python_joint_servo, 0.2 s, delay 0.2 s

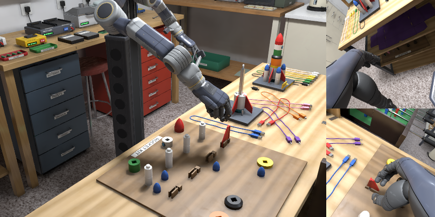R joints 87 40 -86 60 77 -39 -26, 466 -434 917, 4 29 -96, 99 -16 -1, 23, tips 15 28 124, 23 66 126, 7 66 126, -10 40 66, -21 39 60. L joints 66 -41 18 94 58 -62 -112, 124 254 856, 0 0 -100, -100 0 0, 96, tips 15 12 123, 21 -106 124, 4 -106 125, -13 -107 122, -28 -104 102. Torso joints 813. Base. Camera 674 -1383 1428, -35 82 -45, 92 39 -1
right.servo_j([1.520, 0.703, -1.509, 1.041, 1.343, -0.684, -0.453])
right.gripper.move(0.023)
right.move_thumb(0.015, 0.028, 0.124)
right.move_index(0.023, 0.066, 0.126)
right.move_middle(0.007, 0.066, 0.126)
right.move_ring(-0.010, 0.040, 0.066)
right.move_little(-0.021, 0.039, 0.060)
left.servo_j([1.155, -0.719, 0.321, 1.633, 1.007, -1.081, -1.963])
left.gripper.move(0.096)
left.move_thumb(0.015, 0.012, 0.123)
left.move_index(0.021, -0.106, 0.124)
left.move_middle(0.004, -0.106, 0.125)
left.move_ring(-0.013, -0.107, 0.122)
left.move_little(-0.028, -0.104, 0.102)
torso.move(0.813)
base.move(0.000, 0.000, 0.000)

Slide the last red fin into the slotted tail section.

right.servo_j([1.438, 0.679, -1.473, 0.957, 1.316, -0.592, -0.398])
right.gripper.move(0.022)
right.move_thumb(0.014, 0.028, 0.124)
right.move_ring(-0.010, 0.041, 0.066)
left.servo_j([1.155, -0.719, 0.321, 1.633, 1.007, -1.081, -1.964])
base.move(0.000, 0.000, -0.001)
